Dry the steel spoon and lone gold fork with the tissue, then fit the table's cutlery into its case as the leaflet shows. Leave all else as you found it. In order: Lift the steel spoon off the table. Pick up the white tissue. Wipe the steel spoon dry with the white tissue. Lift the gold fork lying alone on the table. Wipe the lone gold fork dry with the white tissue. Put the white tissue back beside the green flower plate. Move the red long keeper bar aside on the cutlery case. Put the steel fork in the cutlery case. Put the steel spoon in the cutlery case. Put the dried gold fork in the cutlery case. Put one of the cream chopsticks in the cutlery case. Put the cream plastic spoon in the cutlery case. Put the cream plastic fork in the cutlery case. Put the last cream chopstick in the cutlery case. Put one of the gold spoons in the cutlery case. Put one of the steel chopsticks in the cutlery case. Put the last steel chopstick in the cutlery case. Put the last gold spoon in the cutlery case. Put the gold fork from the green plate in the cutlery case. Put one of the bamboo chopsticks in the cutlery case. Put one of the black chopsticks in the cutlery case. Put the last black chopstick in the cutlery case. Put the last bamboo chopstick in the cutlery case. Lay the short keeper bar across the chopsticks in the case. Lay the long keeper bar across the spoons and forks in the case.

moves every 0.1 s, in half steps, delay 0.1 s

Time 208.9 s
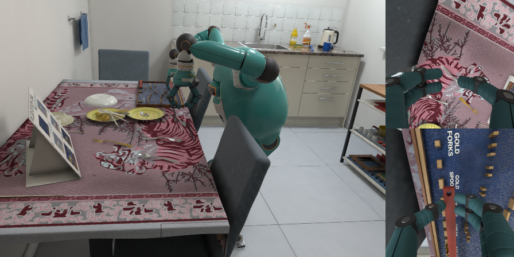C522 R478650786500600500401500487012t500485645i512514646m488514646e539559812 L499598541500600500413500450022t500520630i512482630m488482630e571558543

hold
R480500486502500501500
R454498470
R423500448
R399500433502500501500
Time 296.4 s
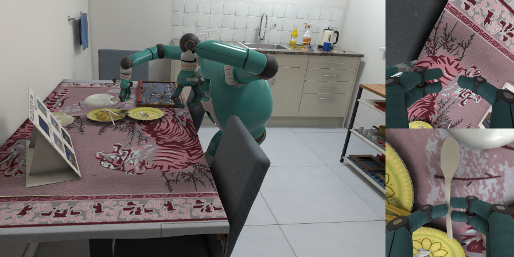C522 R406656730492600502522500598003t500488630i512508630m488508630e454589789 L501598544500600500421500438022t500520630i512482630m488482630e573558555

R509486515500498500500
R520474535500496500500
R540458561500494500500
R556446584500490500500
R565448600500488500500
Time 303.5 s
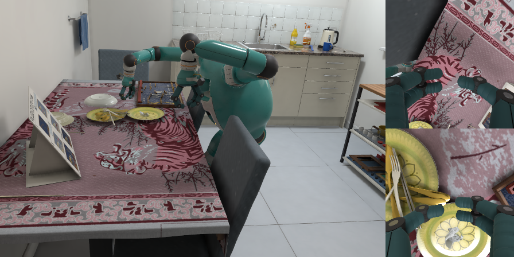C522 R410648708488599510546497589016t500483630i512516631m488516630e445594767 L501598544500600500421500438022t500520630i512482630m488482630e573558555

R453526405504514504500
R463522422502512504500
R474516450500508504500
R484512469500504504500
hold
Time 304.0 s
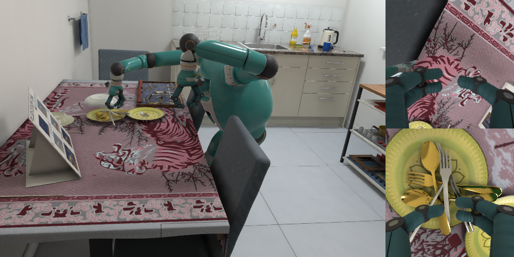C522 R400653688487598515555495583016t500483630i512516631m488516630e441597746 L501599544500600500421500438022t500520630i512482630m488482630e573558555

R498502496
R500500500500500500500
hold
R500502502
R502510504504500496500m500499500
R504518506505500492500
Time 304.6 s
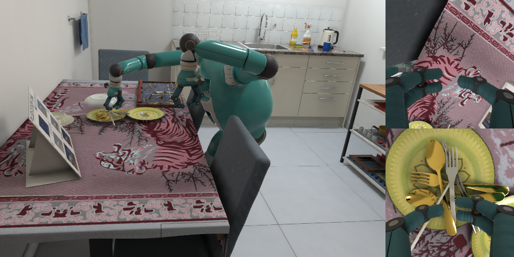C522 R399654686486598515556495583016t500483630i512516631m488516630e441597744 L501598544500600500421500438022t500520630i512482630m488482630e573558555

R502520504504498494500
R500520504
R500512504
hold
hold
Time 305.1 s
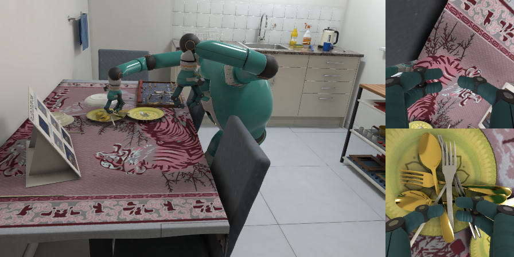C522 R399658687490598517555491583016t500483630i512516631m488516630e442599742 L501598544500600500421500438022t500520630i512482630m488482630e573558555

hold
R498502500
R498504500
R500506502
R500508502
R498508502
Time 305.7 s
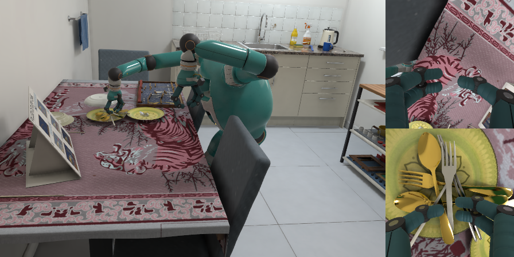C522 R399659688489598517555491583016t500483630i512516631m488516630e442599743 L501598544500600500421500438022t500520630i512482630m488482630e573558555

R498508500
R500506500
R500504500
R500504502
hold
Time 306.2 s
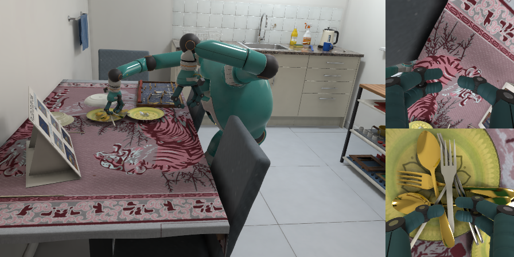C522 R399660688489598517555491583016t500483629i512516631m488516630e442600743 L501598544500600500421500438022t500520630i512482630m488482630e573558555

R500500500
Rt500500501
hold
hold
hold
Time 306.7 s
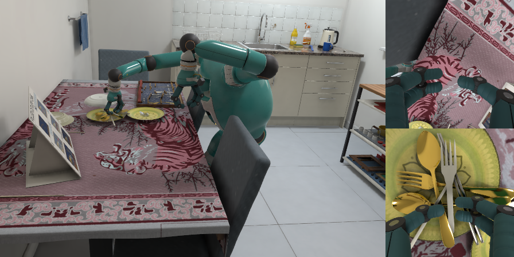C522 R399660688489598517555491583015t500484629i512516631m488516630e442600743 L501598544500600500421500438022t500520630i512482630m488482630e573558555

hold
hold
R500502500502500500500
Rt500504500i500496500m500496500
R500502500502502498500t500505500i500495500m500495500
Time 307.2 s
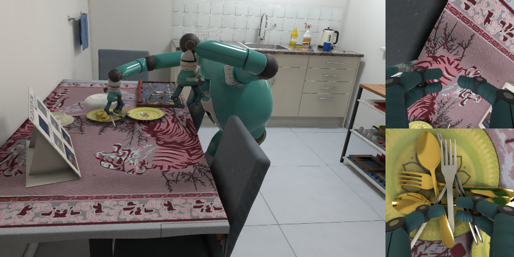C522 R399660688489598518555491583015t500484629i512516631m488516630e442600742 L501598544500600500421500438022t500520630i512482630m488482630e573558555

Ri500495500
Rt500503500i500495500m500495500
Rt500503500i500495500m500495500
Rt500503500i500495500m500495500
R500500500t500499500i500499500m500499500
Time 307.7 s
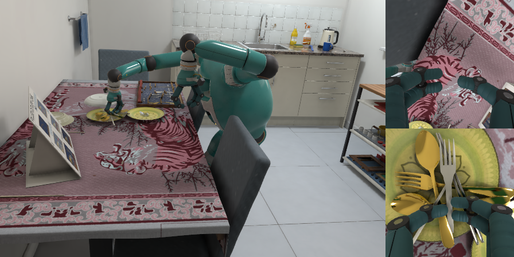C522 R399660688490598519556490582004t500489630i512509631m488509631e442600742 L501598544500600500421500438022t500520630i512482630m488482630e573558555

Rt500501498i500499498m500498498
Rt500503497i500498497
R498498502i500498498
R496496504t500504498m500497499
R493496509
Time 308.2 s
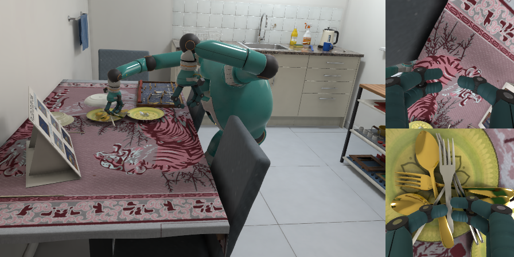C522 R399660688490598519556490582004t500488629i512509630m488509630e442600742 L501598544500600500421500438022t500520630i512482630m488482630e573558555

R491498511
R489498511i500497499
R489498511
R489496511
R491494511
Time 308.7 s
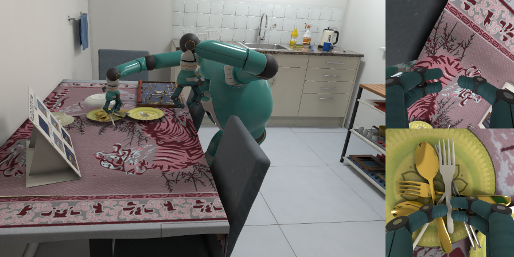C522 R396659691490598519556490582004t500489629i512509631m488509631e442599743 L501598544500600500421500438022t500520630i512482630m488482630e573558555

R494486506
R498478502
R500468498
R500462500
R500456500
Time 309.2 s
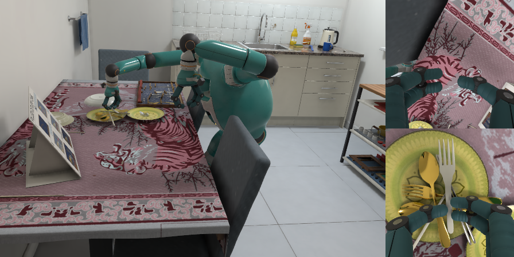C522 R395654692490598518556490582004t500489629i512509631m488509631e441597744 L501598544500600500421500438022t500520630i512482630m488482630e573558555

R498456500
R500474500
R500492500
hold
hold
R513496517500496500500
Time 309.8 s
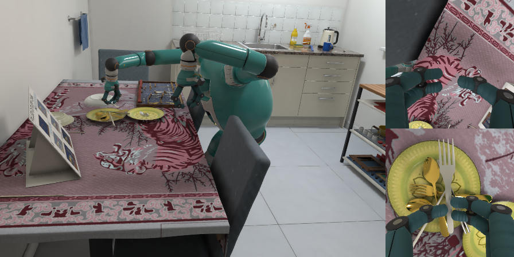C522 R395647692490598518556490582004t500489629i512509631m488509631e441593744 L501598544500600500421500438022t500520630i512482630m488482630e573558555

R527490540500492500500
R543486575498488498500
R559484598496484496500
R568482612494482494500
R570484613496482494500
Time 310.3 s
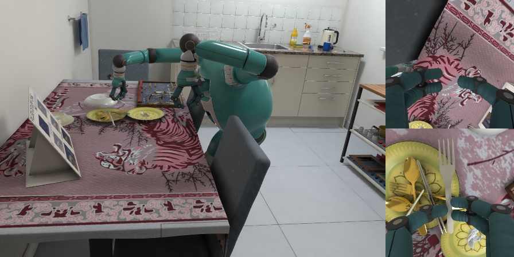C522 R404644706490598516548491587004t500489629i512509631m488509631e443591764 L501599544500600500421500438022t500520630i512482630m488482630e573558555

R570488615496480496500
R570492613496480496500
R570496615496480496500
R570498615496480494500
R570496613496480494500
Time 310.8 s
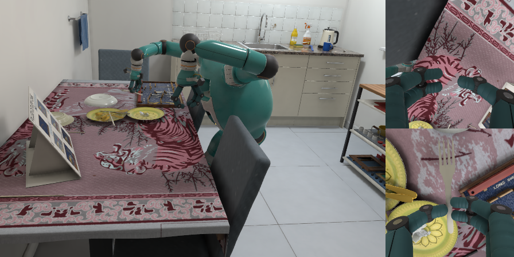C522 R423642736490599510532493595004t500489629i512509631m488509631e461582798 L501598544500600500421500438022t500520630i512482630m488482630e573558555

R570496613498480496500
R568496614498480498500
R570498615496480496500e630380519
R570500617496482496500e624394501
R570504617496482498500e616416490
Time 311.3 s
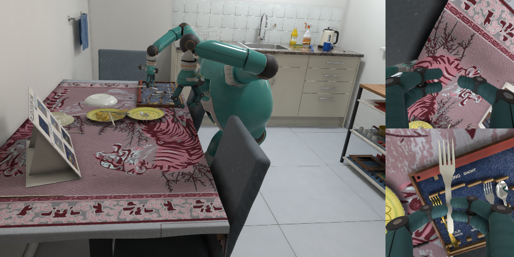C522 R444642770492600504512497599004t500489629i512509631m488509631e500549813 L501598544500600500421500438022t500520630i512482630m488482630e573558555

R570514615498480498500
R568526612498480498500
R566540610496480498500
R563548602496482498500i500498499m500496497
R554546587498486498500
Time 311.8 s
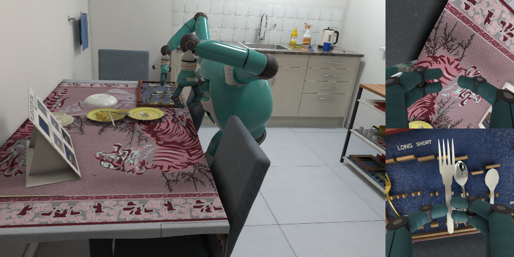C522 R462649799492600498496502600004t500489629i512509631m488509631e519538810 L501599544500600500421500438022t500520630i512482630m488482630e573558555

R543538567500488498500e515514511
R529528546500492498500
R518518527500494498500
R509508511
R502502504
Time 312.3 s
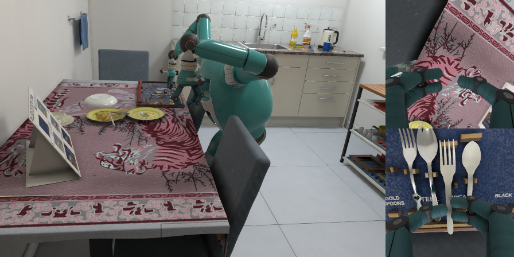C522 R471657812493600496488504599004t500488630i512509631m488509630e521541812 L501598544500600500421500438022t500520630i512482630m488482630e573558555

hold
hold
R498512500494498500500
R496524502488496499500
R496530502490498499500
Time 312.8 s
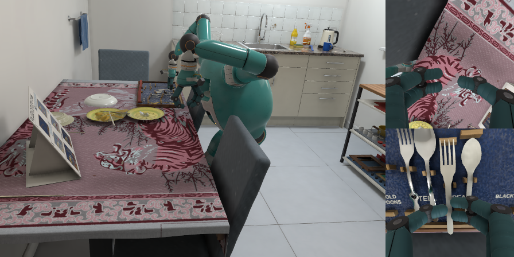C522 R471660812494599491486508599004t500488630i512509631m488509630e520543813 L501599544500600500421500438022t500520630i512482630m488482630e573558555

R500528500
R502522500
R504516500
hold
Rt500503499m500497499
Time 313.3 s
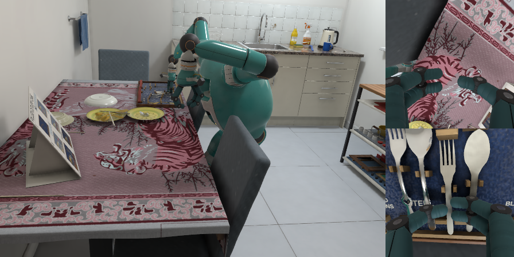C522 R471665812494599490486509599003t500489629i512509631m488509630e517546815 L501598544500600500421500438022t500520630i512482630m488482630e573558555

Rt500499501i500500501m500499500
Rt500496502i500502501m500502501
Rt500495501i500504500m500503500
Rt500494501i500505500m500504500
Rt500494500i500506500m500506500
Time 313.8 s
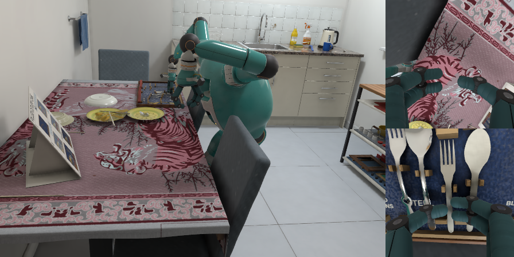C522 R471665812494599490486509599006t500488630i512510631m488510630e517546815 L501598544500600500421500438022t500520630i512482630m488482630e573558555

Rt500496500i500505500
hold
hold
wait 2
R500496500
R500494500
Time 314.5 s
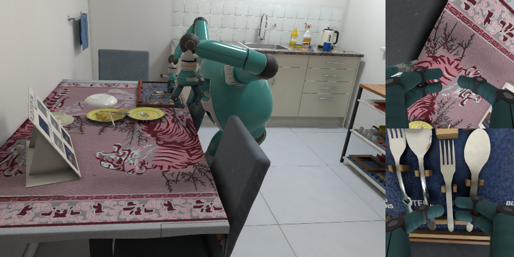C522 R471665812494599490486509599016t500483630i512516631m488516631e517546814 L501598544500600500421500438022t500520630i512482630m488482630e573558555

R500494500
hold
hold
hold
R500476500
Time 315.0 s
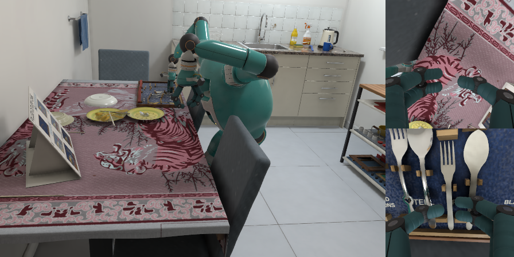C522 R471664812494599490486509599016t500483630i512516631m488516631e517545814 L501598544500600500421500438022t500520630i512482630m488482630e573558555

R495452492500498500500
R479444455502486502500
R462446414502472502500t500502500e503484490
R450454389504464502500i500499500m500499500e484496495
R448462381504460502500e464508502
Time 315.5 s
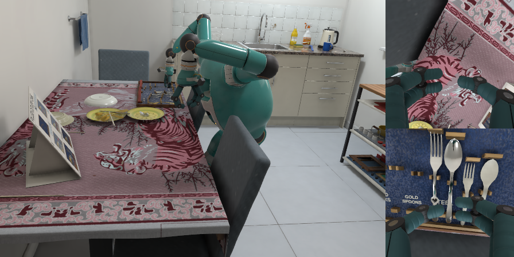C522 R464651797494599491469507595015t500484630i512516631m488516631e520541812 L501599544500600500421500438022t500520630i512482630m488482630e573558555

R447474375504458502500e442520508
R445480375504460502500i500499500m500499500e427536513
R445490373504458502500
R445494373504458502500
R445500371504458502500
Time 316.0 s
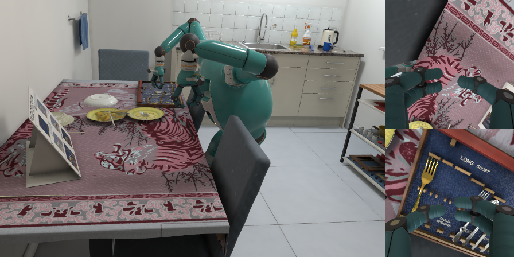C522 R450646764496600495435501576013t500485630i512514631m488514631e498552814 L501598544500600500421500438022t500520630i512482630m488482630e573558555

R445502373504458502500
R445502373504458502500
R447502373504458502500e375592436
R447504373504458500500e382578414
R447504373504458500500
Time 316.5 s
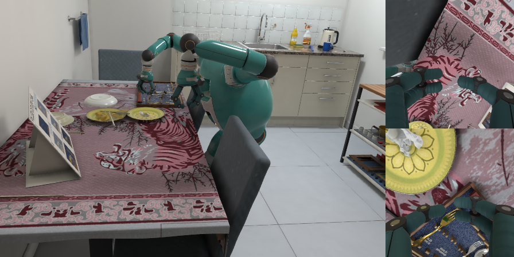C522 R435646731497600499411498545013t500485630i512514631m488514631e465577801 L501598544500600500421500438022t500520630i512482630m488482630e573558555

R447504373504458500500
R449504373506458500500
R449504375506458500500
R449510375504458500500
R447516375504458500500
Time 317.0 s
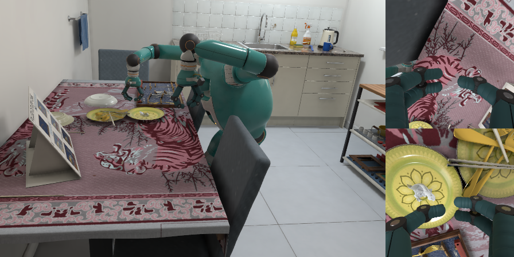C522 R421647698498600503400498507013t500485630i512514631m488514631e444589768 L501598544500600500421500438022t500520630i512482630m488482630e573557555

R447522377504458500500
R450528383504458500500
R454532391504462498500
R462530406502468500500
R469526426502474500500
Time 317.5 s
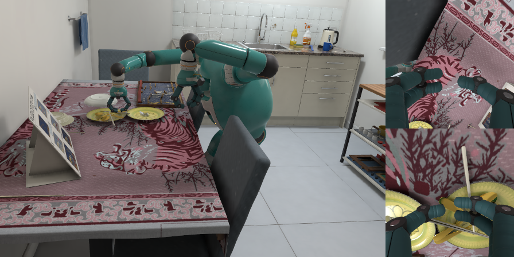C522 R408653668499600506404501471013t500485630i512514631m488514631e442593731 L501599544500600500421500438022t500520630i512482630m488482630e573557555

R477518451500482502500
R486512471500490502500
R493506488
R496502496498498500500
hold
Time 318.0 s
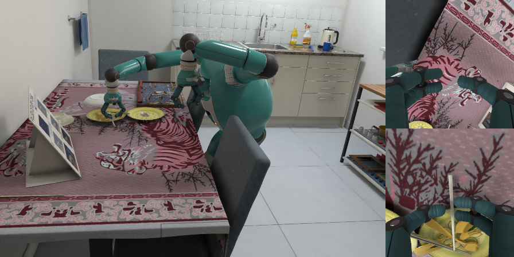C522 R405656660498600507407501462013t500485630i512514631m488514631e444593720 L501598544500600500421500438022t500520630i512482630m488482630e573557555

R500500500
R500502502
R495512510
R489522519
R491524519
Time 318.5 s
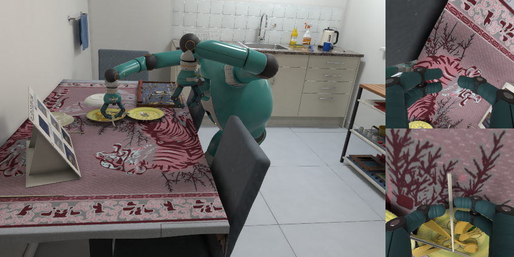C522 R403658662498600506407501462013t500485630i512514631m488514631e444595722 L501598544500600500421500438022t500520630i512482630m488482630e573557555

R495522512
R498512504
hold
R500500500
hold
R500502500
R500506500
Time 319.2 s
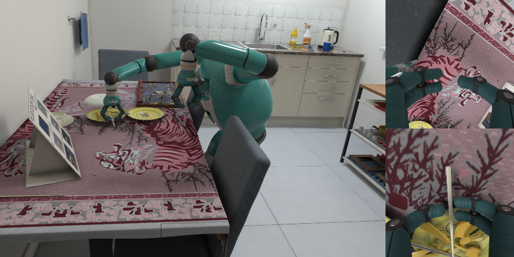C522 R403661664498600506407501462013t500485630i512514631m488514631e444596723 L501598544500600500421500438022t500520630i512482630m488482630e573557555

R500512500
R500514502
R500512502
hold
R500504500502500500500
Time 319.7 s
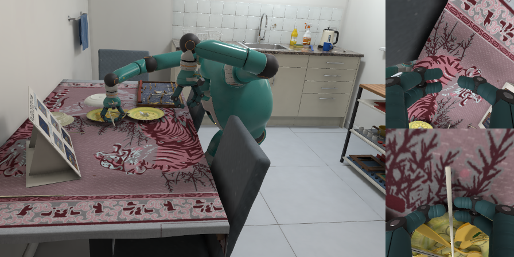C522 R403663664498600506407500462012t500485630i512514631m488513630e444597723 L501598544500600500421500438022t500520630i512482630m488482630e573557555

Rt500504500i500496500m500497501
Ri500495500m500496501
Rt500504500i500495500
Rt500504500i500495500m500496501
Rt500501500i500495500m500496501
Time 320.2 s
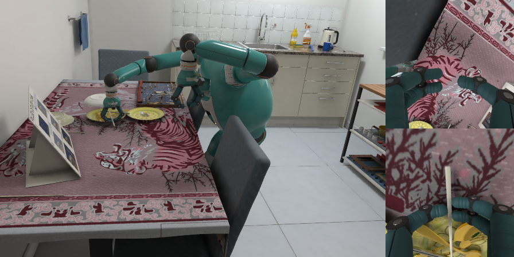C522 R402663664498600507407500462004t500489630i512510631m488510629e444597722 L501598544500600500421500438022t500520630i512482630m488482630e573557555

Rt500500499i500499500m500501501
Rt500501498i500499498m500500499
Rt500503497i500499498
Rt500504498i500498498m500499500
R502500500
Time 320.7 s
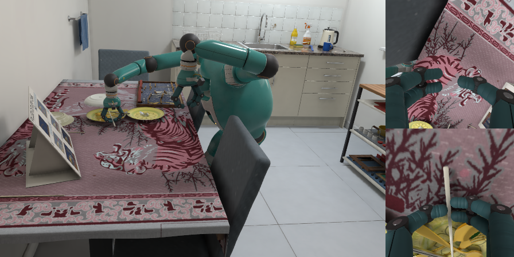C522 R403663664498600507407501462003t500489629i512509630m488509629e444597722 L501599544500600500421500438022t500520630i512482630m488482630e573557555

R502496500
R500488500
R500480500m500498500
R498470500t500502499m500497499
R498462500
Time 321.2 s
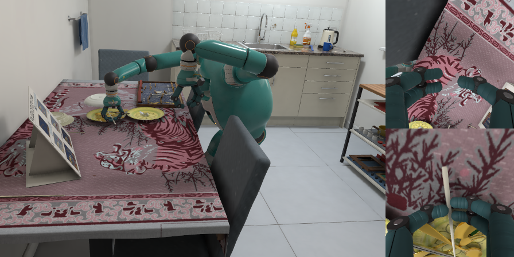C522 R403661664498600507407501462003t500490629i512509630m488509630e444596723 L501598544500600500421500438022t500520630i512482630m488482630e573557555

R498454498
R500456498
R500472500
hold
hold
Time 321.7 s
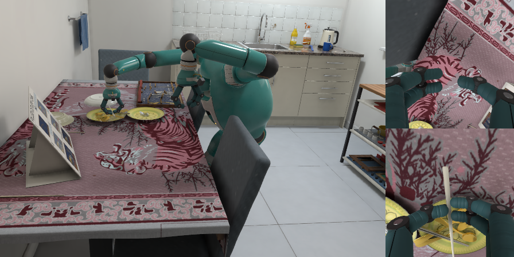C522 R403651664498600507407501462002t500490629i512509630m488509630e443591724 L501598544500600500421500438022t500520630i512482630m488482630e573557555

hold
R505498516500512502500
R510492535498528502500
R519484569498550502500
R527476594498568502500
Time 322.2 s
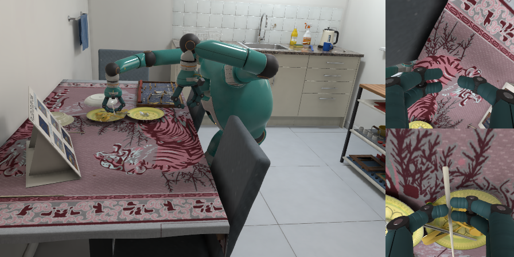C522 R405649671498600506402499482002t500490629i512509630m488509630e441591734 L501599544500600500421500438022t500520630i512482630m488482630e573557555

R532474612498580504500
R536474616496584504500
R536476618496584502500
R536480618498586502500t500502500i500498500m500497498
R534486618498586502500
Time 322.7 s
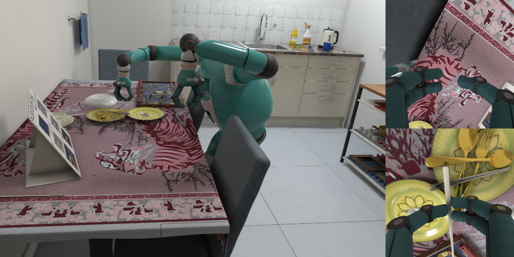C522 R413644699498600505412496548002t500490629i512509630m488509630e443588762 L501598544500600500421500438022t500520630i512482630m488482630e573557555

R534490618498586502500
R534492618498586500500
R536496618498586500500i500497499
R536498618498586502500
R534498620500586502500
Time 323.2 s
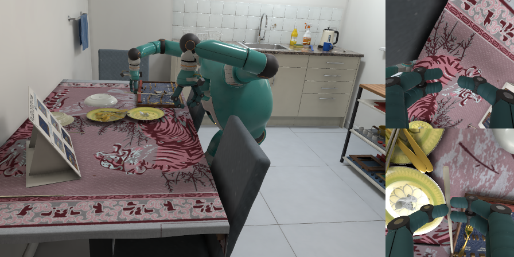C522 R423642731499600504473496596002t500489630i512509631m488508629e457582792 L501598544500600500421500438022t500520630i512482630m488482630e573557555

R534496618500584502500
R536498618498584502500
R536498618498584502500
R534498620500584502500
R534498620500584502500e592434524
